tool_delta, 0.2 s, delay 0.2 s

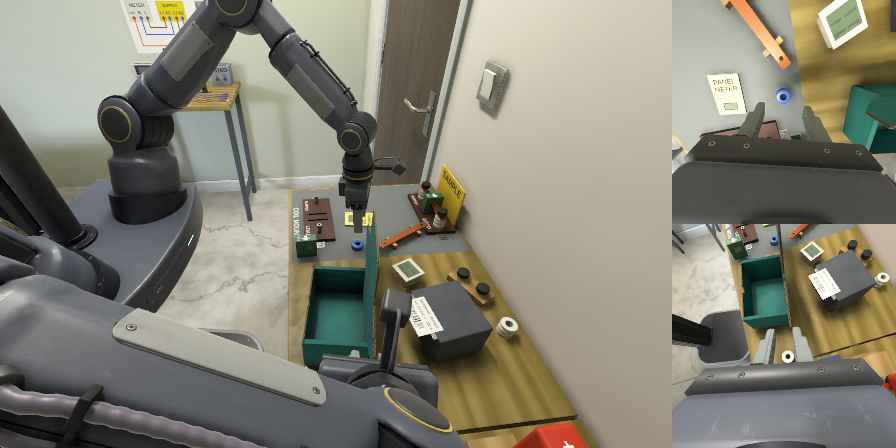R 48 393 192, 5 75 66, 99 2 -10, 24. L 66 482 592, 8 100 -2, -18 0 -98, 54. Base. Camera 579, 1 64 77, 100 -1 0

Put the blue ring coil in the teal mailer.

R492511501502501495500 L500500500500500500500 B500500500
